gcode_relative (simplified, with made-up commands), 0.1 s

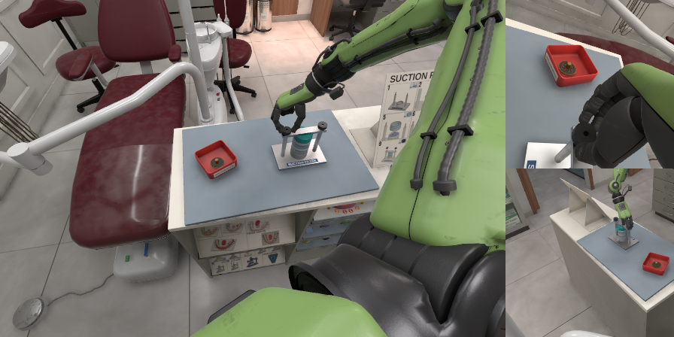R 480 -381 154, -11 6 -99, 69 73 -4, 21, tips 14 28 124, 24 64 125, 6 63 125, -10 43 56. Base. Camera 112 -39 626, 50 -30 -81, -52 -86 0

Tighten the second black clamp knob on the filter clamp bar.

G91 G1 X0.0 Y0.0 Z0.0 A0.0 B0.0 C0.0 S5.0
M100 (thumb) 0.0 -1.8 0.9
M100 (index) 0.0 1.0 0.0
